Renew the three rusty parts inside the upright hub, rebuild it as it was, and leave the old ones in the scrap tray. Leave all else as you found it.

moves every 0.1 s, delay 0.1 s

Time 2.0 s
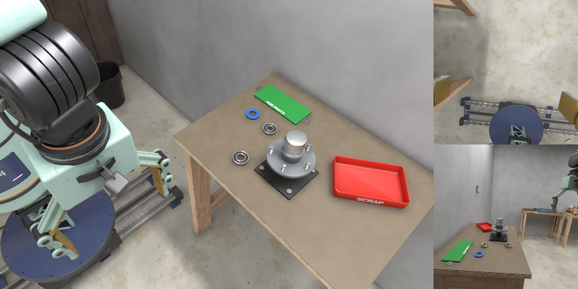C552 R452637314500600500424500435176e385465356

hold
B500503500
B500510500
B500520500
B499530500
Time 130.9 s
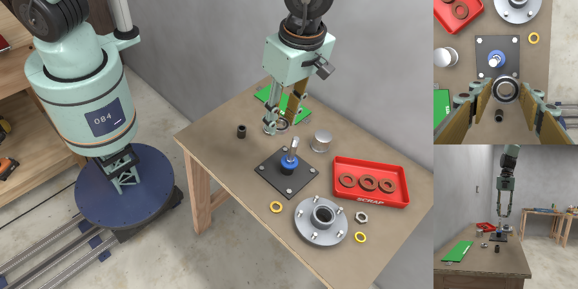C552 R542646386499600500416499446050e470474418

R526505491
R515513494
R507515497
R501511499
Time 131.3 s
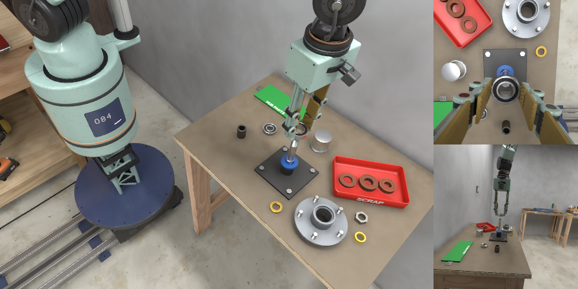C552 R550650383499600500416500446050e476479415

R500506500
hold
hold
R500502500
R500507500
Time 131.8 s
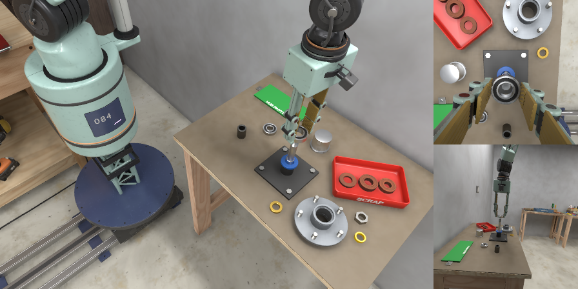C552 R550651383500600500416500446050e477480415

R500517500
R500527500
R500539500
R500546500
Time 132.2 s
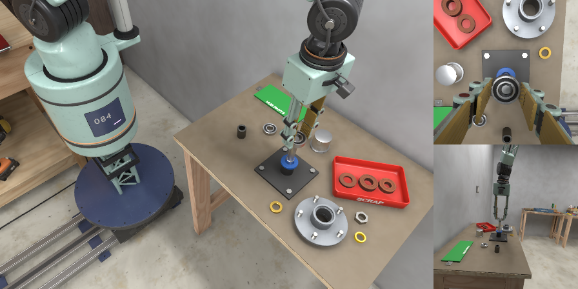C552 R550661383500600500416500446050e484486412

R500540500
R500527500499497499500
R499513500500483499500
R499506500500468500500
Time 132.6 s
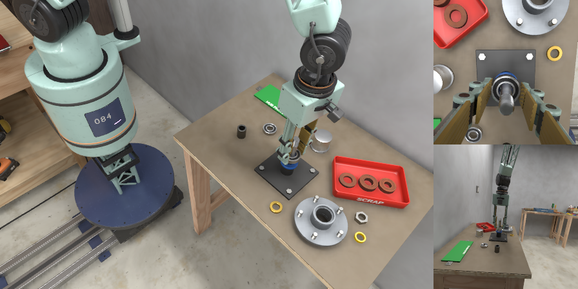C552 R550676383500600500419500441050e491493409

R500502500500462500500
R500502500500461500500
R500503500500460500500
R500503500500460500500
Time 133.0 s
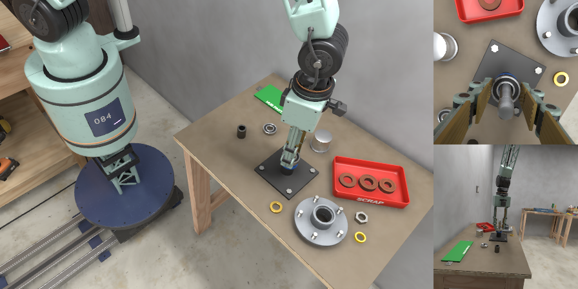C552 R550677383500600500464500407050e491494409

R500503500500460500500
R500504500500460500500
R500504500500460500500
R500504500500460500500
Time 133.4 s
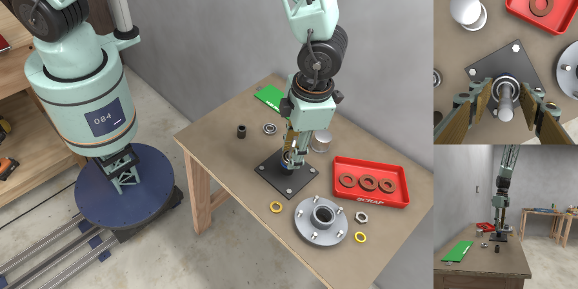C552 R550678383500600500524500403050e492494408

R500505500500460500500
R500505500500460500500
R500506500500459500500
R500506500500459500500
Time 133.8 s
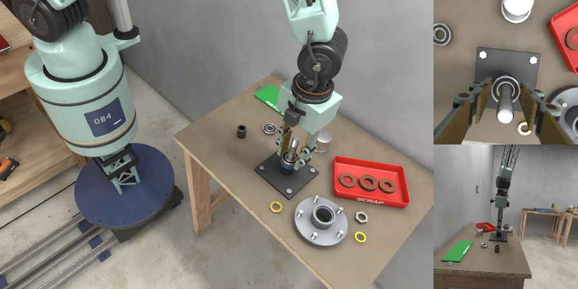C552 R550679383500600500575500434050e492495408

R500506500500459500500
R500507500500460500500
R500507500500465500500
R500506500500479500500
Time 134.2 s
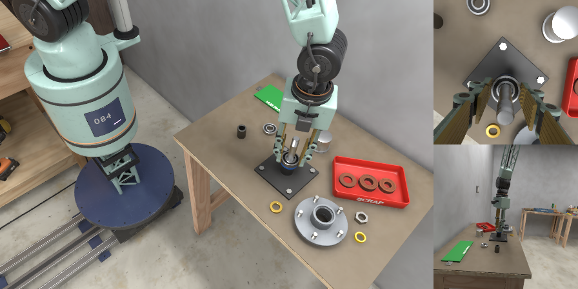C552 R550680383500600500599500487051e493495408

hold
hold
R500502500
R500501500500499500517
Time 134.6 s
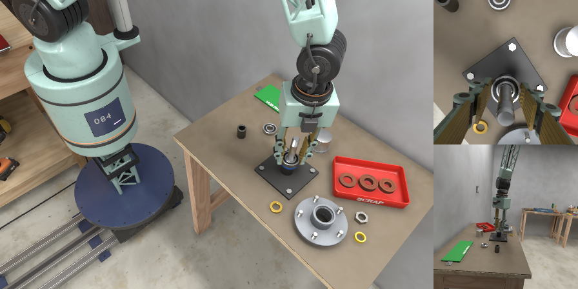C552 R550680383500600500600500499050e493495408

hold
hold
hold
R500498500
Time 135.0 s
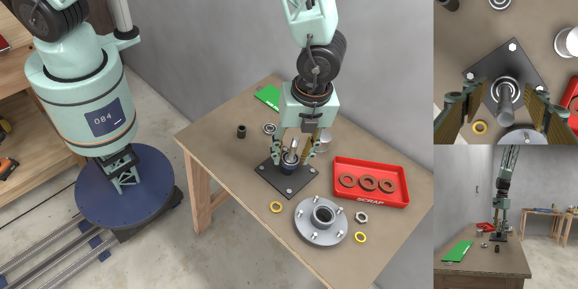C552 R550680383500600500600500500068e493495408

R500489500
R500479500
R499466500
R500457500
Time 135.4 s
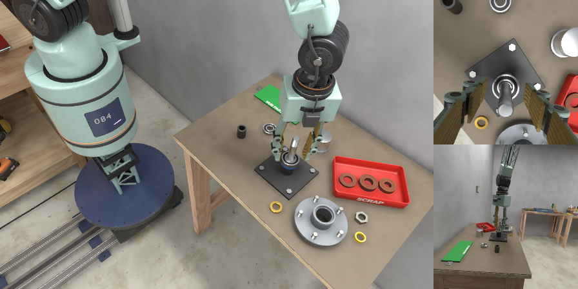C552 R550672383501600500600499500068e488490410

R500452500
R500453500500503501488
R497465501500517501500
R492476502500531501500
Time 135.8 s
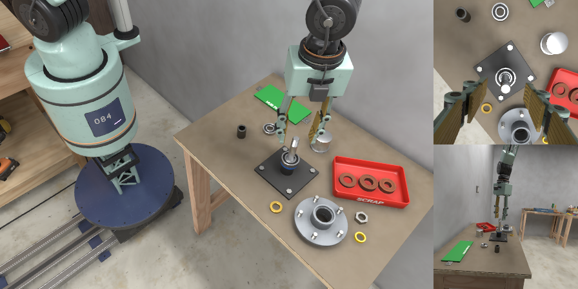C552 R549652383501600500599499489060e477480415

R484488503501538501500
R476495504501539501500
R471502505500539500500
R469508507500538500500
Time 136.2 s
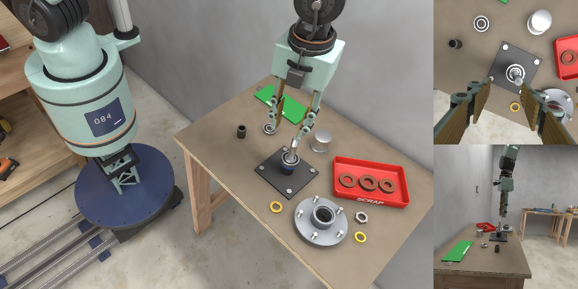C552 R540649385501600500576499435056e470474417

R470512506501538501500
R471515506501538501500
R473518505500539501500
R474520505500539501500
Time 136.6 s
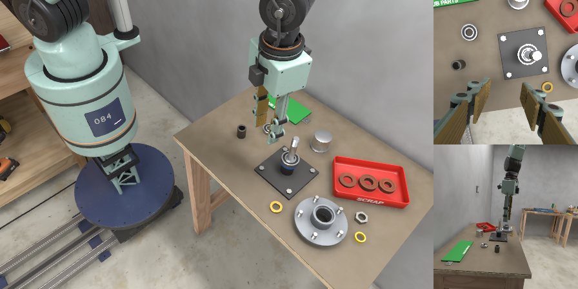C552 R527656388501600500527499404056e467473416

R476523504501538501500
R478525504501538501500
R482525504500538501500
R487525503500538501500
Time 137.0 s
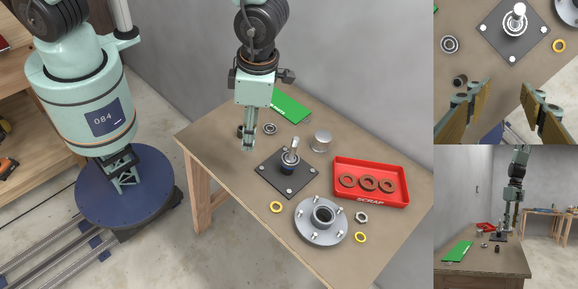C552 R517666389501600500469500405056e470476413

R492523502500539501500
R496520501500536501500
R498516501500522500500
R500513500
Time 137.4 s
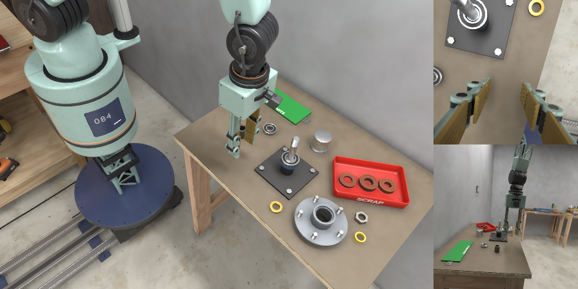C552 R515676390500600500428500431056e476481409

R500507500
hold
hold
R500500500500500500500
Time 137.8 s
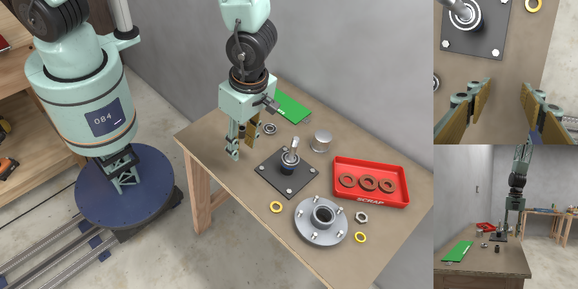C552 R515677390500600500428500431056e478482409

R500500502
R501500512
R502500524
R503500538
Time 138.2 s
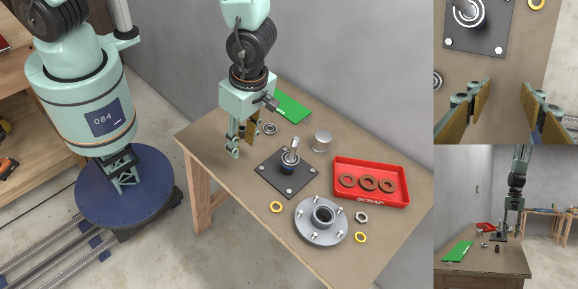C552 R515678395500600500428500431056e479482412

R503500547
R504500547
R504500541
R502499530
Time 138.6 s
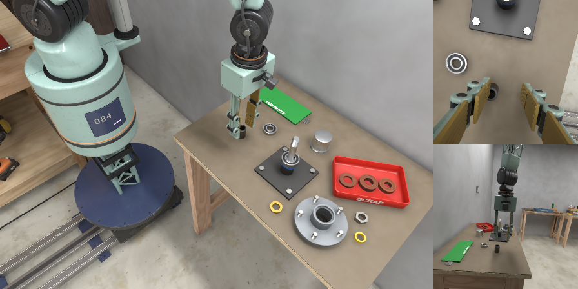C552 R517678414500600499428499431056e482481426

R501499520
R501500509
hold
hold
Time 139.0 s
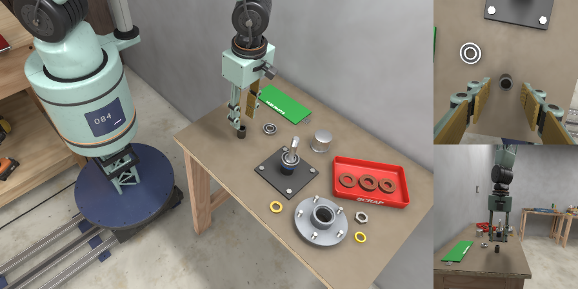C552 R517677420500600499428499431056e483480430

hold
R499508500500500500490
R499517500
R500526500
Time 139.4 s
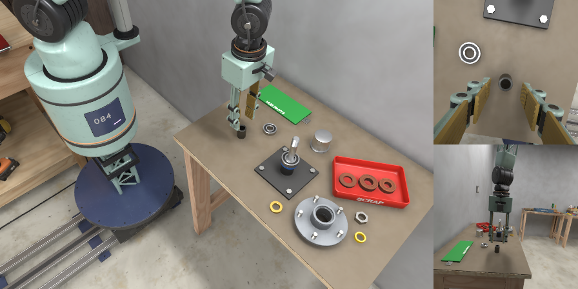C552 R517681420500600500428500431052e486483428

R500529499
R501528499
R500523500
R499514501
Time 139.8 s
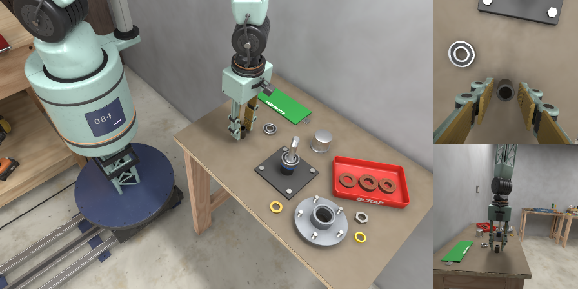C552 R517693420500600500428499431046e496492426

R500507500
hold
hold
R500499500500500500460
R500500500500500500460
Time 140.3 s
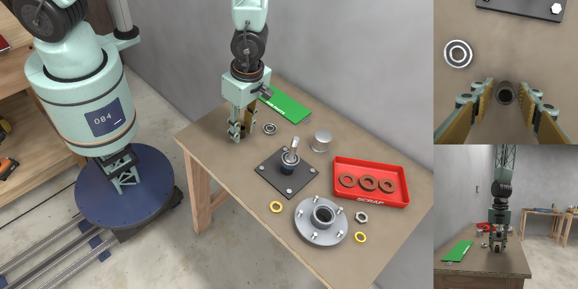C552 R517695420500600500428500431046e497494425

R500500500500500500460
R500500500500500500460
R500500500500500500470
hold
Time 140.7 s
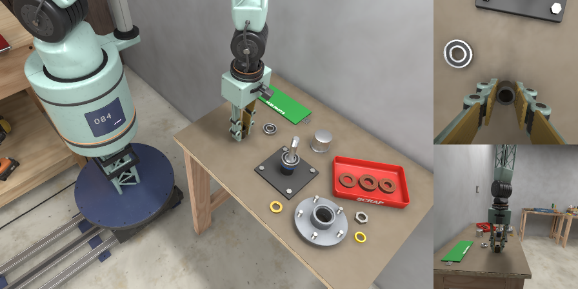C552 R517695420500600500428500431029e497494425

hold
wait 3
R500490500
R500478500
R499465500
